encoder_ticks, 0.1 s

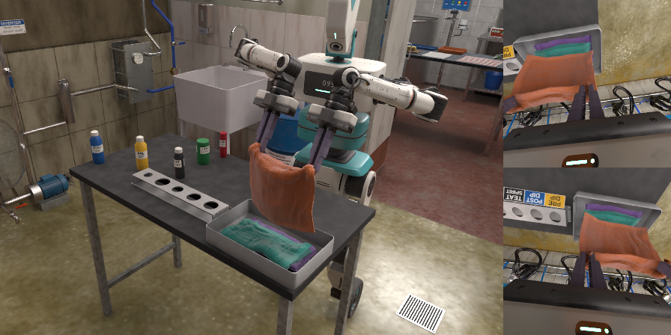R joints 115 5 -102 67 -91 80 -111, 627 -15 295, 50 -6 -87, 13 99 0, 8. L joints 100 32 -79 79 76 -84 39, 650 174 292, 50 -6 -87, 13 99 0, 8. Torso joints 391. Base. Camera 1604 547 791, -77 -46 -45, -53 85 3
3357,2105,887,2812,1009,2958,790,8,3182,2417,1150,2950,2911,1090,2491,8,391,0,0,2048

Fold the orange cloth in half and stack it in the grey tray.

3334,2117,870,2862,984,2932,834,7,3148,2446,1133,3008,2891,1122,2524,0,391,0,0,2048
